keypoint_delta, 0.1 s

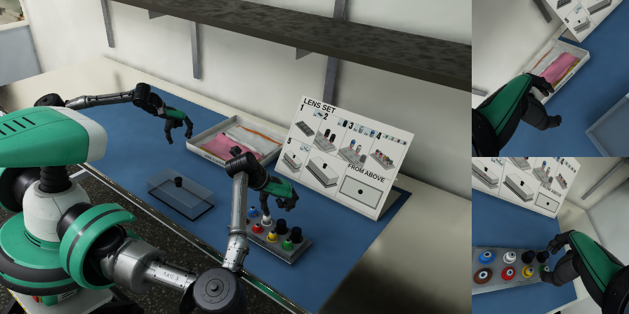R 114 762 880, 5 100 3, 94 -6 33, 45, tips 15 17 125, 24 77 125, 6 77 125, -10 40 66, -21 39 60. L -206 750 1254, 3 100 2, -82 4 -57, 52, tips 14 -13 125, 24 -80 126, 6 -80 126, -10 -40 66, -21 -39 60. Base. Camera 906, 0 55 83, 100 0 0

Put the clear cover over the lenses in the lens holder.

R455500534503499499493501502t500500500i500500500m500500500r500500500l500500499 L472497528498501493499501506t501501500i500500500m500499500r500500499l500500500 B500500500
